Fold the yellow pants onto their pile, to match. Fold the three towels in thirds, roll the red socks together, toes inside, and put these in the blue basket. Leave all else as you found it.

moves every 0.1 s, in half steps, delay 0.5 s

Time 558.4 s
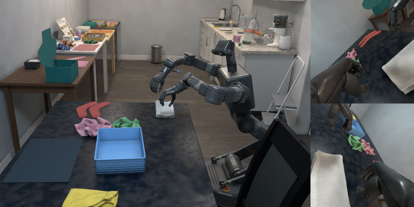C522 R507684773485599496438488422029t515525624i521569625m504569625r488569622l472571609e572645862 L522684712484599499598516492029t515475624i521431625m504432625r488431621l472429610e584639637

L504496503500500502500
R502498502
R502500500500500500500 L502500500
hold
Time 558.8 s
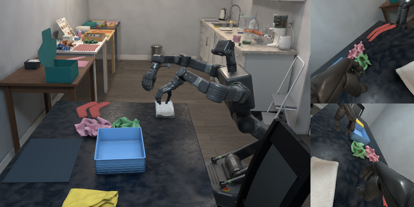C522 R495677765493600496452493413029t515525624i521569625m504569625r488569622l472571609e561644845 L516677703491600500599509510029t515475624i521431625m504432625r488431621l472429610e586636637

hold
L502498502
hold
hold
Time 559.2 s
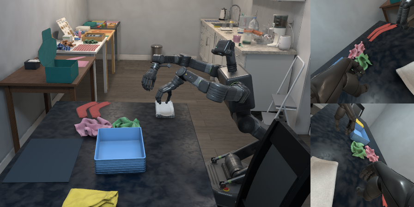C522 R495677765492600496452493413029t515525624i521569625m504569625r488569622l472571609e561644845 L516677703491600500599509510029t515475624i521431625m504432625r488431621l472429610e586636637

L502498502
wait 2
B503500500
B512500500
B525500499
B537501499
B547501499
B552501499
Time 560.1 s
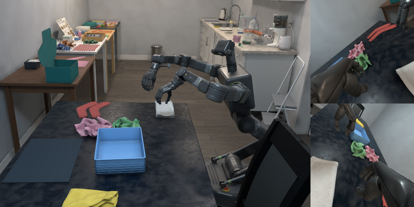C522 R495677765492600496452493413029t515525624i521569625m504569625r488569622l472571609e561644845 L516677703491600500599509510029t515475624i521431625m504432625r488431621l472429610e585636637

B553500499
R504496503 B549500499
B542500499
B533501499
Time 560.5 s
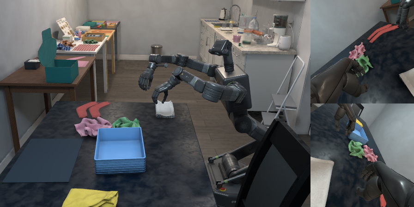C522 R487677765492600496452493413029t515525624i521569625m504569625r488569622l472571609e552644845 L508677703490600500599510510029t515475624i521431625m504432625r488431621l472429610e576636637

B521501500
hold
hold
hold
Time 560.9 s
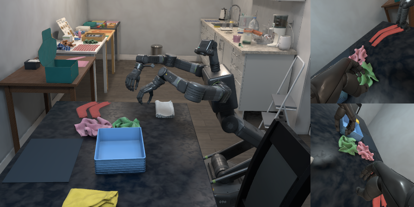C522 R464678765493600496451493413029t515525624i521569625m504569625r488569622l472571609e531644845 L485678703491600500599509509029t515475624i521431625m504432625r488431621l472429610e555636636

hold
hold
hold
hold
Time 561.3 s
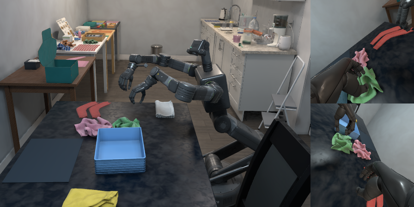C522 R455678765493600496451493413029t515525624i521569625m504569625r488569622l472571609e522644845 L475678703491600500599509509029t515475624i521431625m504432625r488431621l472429610e545636636

hold
hold
hold
L504510503494512501500
